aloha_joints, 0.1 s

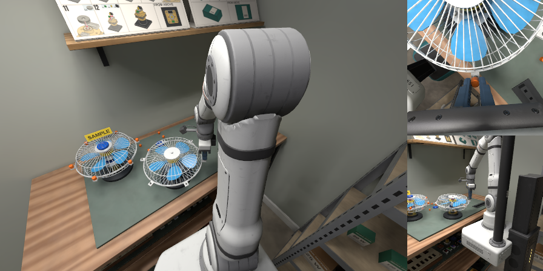R joints 18 6 131 0 44 101, 401 -109 170, -1 1 -100, 88 -48 -1, 14. Torso joints 519. Base. Camera -3 111 707, 66 -35 -67, -47 -88 0
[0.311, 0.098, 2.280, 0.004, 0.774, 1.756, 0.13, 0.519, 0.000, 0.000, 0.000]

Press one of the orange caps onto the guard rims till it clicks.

[0.310, 0.120, 2.294, 0.004, 0.736, 1.756, 0.00, 0.519, 0.000, 0.000, 0.000]
